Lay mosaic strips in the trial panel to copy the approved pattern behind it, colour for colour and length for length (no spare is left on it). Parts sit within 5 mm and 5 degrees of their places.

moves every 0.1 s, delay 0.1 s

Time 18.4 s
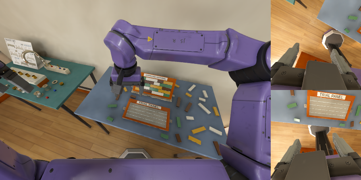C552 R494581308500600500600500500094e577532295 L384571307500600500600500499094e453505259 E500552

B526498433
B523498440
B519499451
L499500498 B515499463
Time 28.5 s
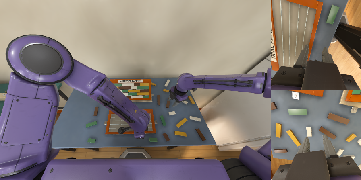C552 R567638328500600501463499593039e613538276 L508649284500600500506500400040e453530294 E500552

R541531449499488500500 L548512486500505500500e538522501
R538532452499488500500 L546512487500505499500e531528505
R534532456500489500500 L542512487e524535510
R525531466500491500500 L534512490500503499500e515536513
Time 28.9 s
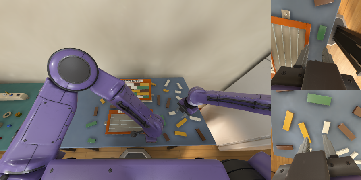C552 R580647313500600500452500588039e626546261 L522653280499600500501500400040e465536294 E500552

R517527476500494499500 L525511493500503500500e510533512
R509519486 L515508497e506523508
Le502513505
hold
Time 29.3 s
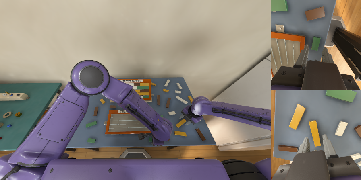C552 R585655305500600501446499584039e631554252 L530656277499600500498500400040e469546298 E500552

R501501499
hold
hold
R501506502 L499506500e500506502
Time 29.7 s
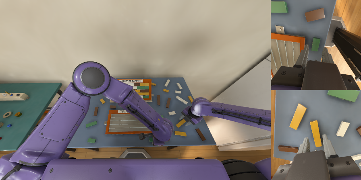C552 R585656305500600500446500584039e631555252 L531656278500600500498500400040e469548299 E500552

R501512502 L499512500e499512505
R501517502 L499517500e499518507
R501518501 L500518501e499518507
R500516501 L500516501e499518506
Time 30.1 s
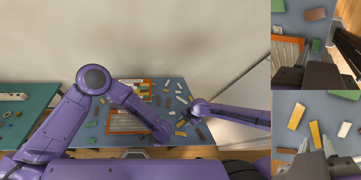C552 R586659305500600500446500584039e632557253 L530659278500600500498500400040e469551299 E500552

R500513501 L500513500e498517506
R499509500 L500509499e496515506
L500506500e496513505
R500503500500499500500 L500503500
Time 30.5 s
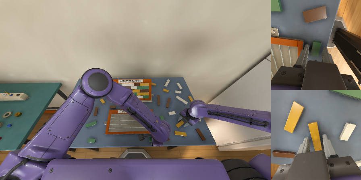C552 R586664305500600500446500584039e632559255 L530664278500600500498500400040e469556301 E500552

hold
hold
R500500500
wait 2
R500500500500500500474 L499500500500501499474
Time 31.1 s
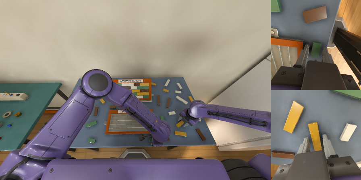C552 R586664305500600500445500584039e632559256 L530664278500600500498500400040e468558302 E500552

hold
hold
L500500500500500500500
R499496500 L500496500e497503502
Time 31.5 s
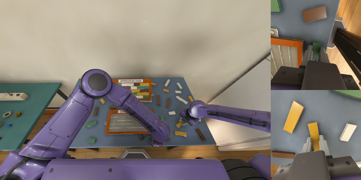C552 R586664305500600500445500584022e632559256 L530664278500600500497500400022e468558302 E500552

R499489500 L500489500e492503504
R497482500500501500500 L495482502e483501507
R493479499499502500500 L485476505500498500500e475491507
R485479498499504500500 L469474510500497500500
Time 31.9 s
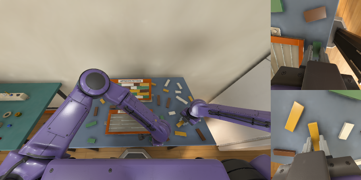C552 R585661305500600500446500584022e631558254 L530661278500600500497500400022e466559303 E500552

R476480498498506500500 L453475517500495500500
R468482497498508500500 L439479522500494500500
R462486496497509500500 L431484525500493501500
R459489496497509500500 L428488525500493501500
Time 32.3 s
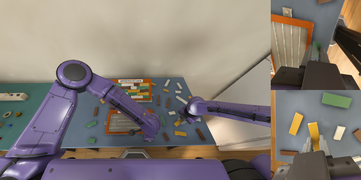C552 R578655305500600499451501587022e629553257 L516653283501600500502500400022e452552305 E500552

R458492496497509500500e476482538 L427492525500493501500e427483492
R457495496497510500500e474484538 L427494525499493501500e424489488
R457497495497510500500 L426496526499493500500e422493481
R457498496498510500500 L426497526500493500500e422496475
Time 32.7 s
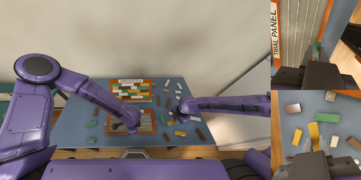C552 R566652304501600495460504592022e622547269 L494651291500600500509500400022e430546304 E500552

R457499496498510500500 L426498526500492500500e425500469
R457500496498510500500 L426499525500492501500e426502463
R458501495497510500500 L426500525500492501500e430507458
R458502496497510500500 L426500525500493501500e433510452
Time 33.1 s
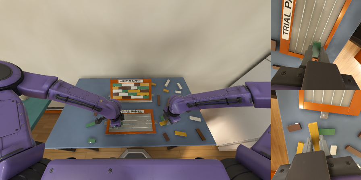C552 R553652302501600493471507595022e613543280 L472650300501600500518500402022e406545295 E500552

R458502496497510500500 L426501526500493501500e439513449
R457503496497510500500 L426501526500493501500e446517447
R458503496498509499500 L425501526500493501500e453520447
R458503495498510499500 L425501526500493501500e460522448
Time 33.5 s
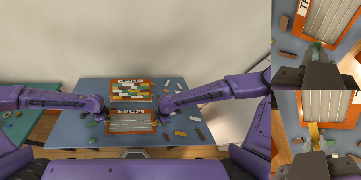C552 R540653301500599490481510598022e601541290 L449650308501600500525500403022e386549280 E500552

R458503496498510499500 L425501526500493501500e466524450
R459504495497510499500 L427502526500493501500e473526456
R461504496497509500500 L431501524500493501500e479525462
R466505496498508500500 L438502522500494501500e486522472
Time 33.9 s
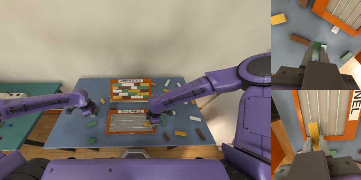C552 R527654300501599487492513599022e588541297 L427650316501600500532500405022e375556264 E500552

R473506497498506500500 L449502517500495501500e491517480
R481505498499504500500 L464502512e495511488
L479501507500498501500
L490500503
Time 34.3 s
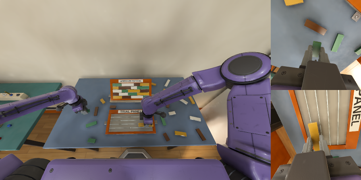C552 R519656299500599485498515599022e580543301 L412650321501600500537500407022e371562256 E500552

hold
hold
hold
R500506501
R500511502
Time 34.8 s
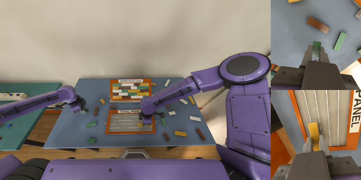C552 R518656299500599485498515599022e578543301 L410650322500600500537500407022e370563255 E500552

R500515502
R500515502
R501511502
R502507502
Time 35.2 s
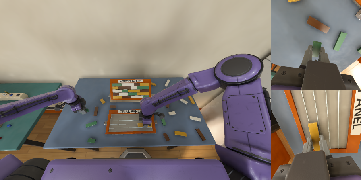C552 R518660300500599485498515599022e577546302 L410650322500600500537500407022e370563255 E500552

R502503502
R502502501
R502501501
hold
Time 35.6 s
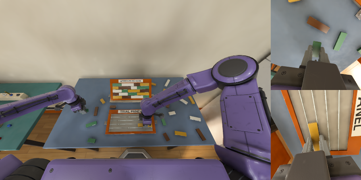C552 R519661300500599485498515599022e577547303 L410650322500600500537500407022e370563256 E500552

hold
R501501501500500500518
hold
R501501501
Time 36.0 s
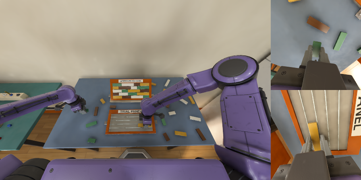C552 R519662300500599485498515599039e577547303 L410650322500600500537500407022e370563256 E500552

hold
R500496500 L507500498
R500489499 L521501495500502500500
R505482503500502500500 L539502491501503500500
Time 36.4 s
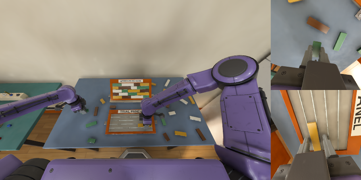C552 R519661300500599485498515599040e577547303 L411650321500600500537500407022e370562256 E500552

R514478509501504499500 L555502487502505500500e513480528
R527479517501508499500e529486486 L567501484503506500500e519479537
R541482526502511498500e538489482 L573501482503507500500e525478543
R552487533503514498500e544493479 L576501481503507499500e533478549
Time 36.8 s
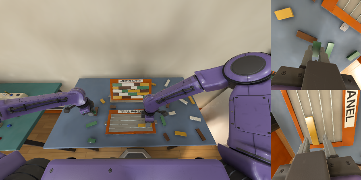C552 R523655303500599486503514599040e581543300 L427651318499600502533503406022e374557263 E500552

R558491537503516498500e544496478 L576502481502507499500e540479552
R561494539503516498500e542498478 L576501481502507499500e547481554
R561496539503517498500e538501479 L576501481502507499500e553484553
R561499539503517498500e534504480 L576502480503507500500e560488552
